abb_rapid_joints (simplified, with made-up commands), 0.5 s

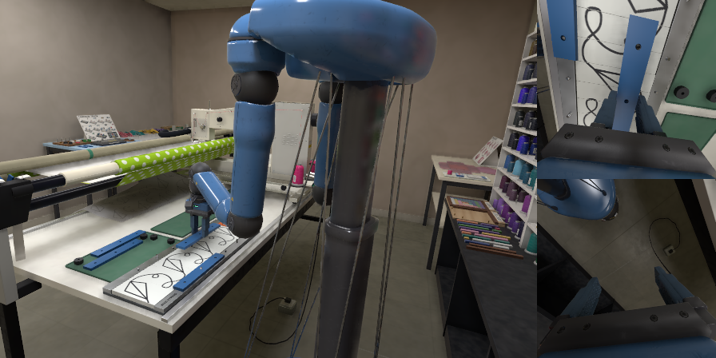R joints 70 -7 117 0 -111 31, 184 -501 930, 0 0 -100, 98 -18 0, 94. L joints -18 -1 110 -1 -109 -58, 405 113 921, 1 1 -100, 97 25 1, 35. Torso joints 777. Base. Camera -458 856 1422, 58 -77 -25, -79 -61 5
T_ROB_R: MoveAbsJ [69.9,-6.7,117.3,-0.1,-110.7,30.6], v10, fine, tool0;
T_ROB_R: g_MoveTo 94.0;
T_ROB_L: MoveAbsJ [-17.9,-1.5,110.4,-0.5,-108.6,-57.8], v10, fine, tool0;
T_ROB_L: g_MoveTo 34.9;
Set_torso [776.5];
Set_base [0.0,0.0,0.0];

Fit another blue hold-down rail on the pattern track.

T_ROB_L: MoveAbsJ [-35.3,-3.0,111.0,-0.1,-107.7,-40.2], v300, fine, tool0;
T_ROB_L: g_MoveTo 27.0;
